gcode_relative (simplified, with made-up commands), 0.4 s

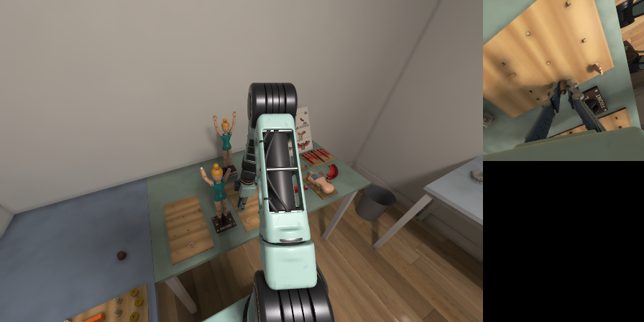R 478 -116 32, 4 15 -99, -97 26 0, 17. Base. Camera -3 100 766, 70 -32 -64, -41 -91 0

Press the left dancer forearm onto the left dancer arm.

G91 G1 X-0.1 Y0.0 Z3.0 A0.0 B0.0 C0.0 S0.0
